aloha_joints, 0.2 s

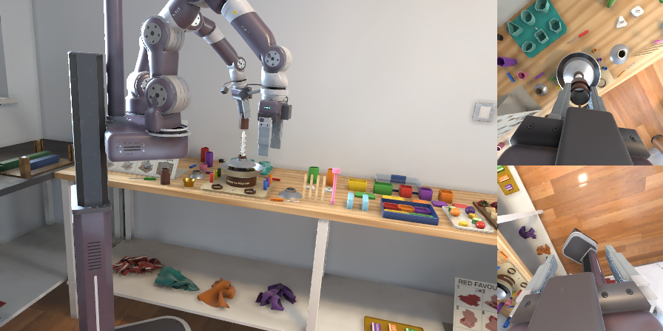R joints 46 -6 37 104 0 45 0, 277 -409 1136, 0 0 -100, -71 -70 0, 94. L joints 10 16 26 89 1 35 -6, 512 267 1130, 24 3 -97, 9 -100 -1, 35. Torso joints 826. Base. Camera -193 -1256 1337, 42 87 -25, 90 -42 6
[0.178, 0.277, 0.449, 1.557, 0.023, 0.609, -0.103, 0.37, 0.796, -0.113, 0.645, 1.823, 0.005, 0.789, -0.004, 1.00, 0.826, 0.000, 0.000, 0.000]

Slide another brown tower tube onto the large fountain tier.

[0.177, 0.295, 0.474, 1.566, 0.023, 0.558, -0.102, 0.33, 0.796, -0.113, 0.646, 1.823, 0.005, 0.789, -0.004, 1.00, 0.826, 0.000, 0.000, 0.000]
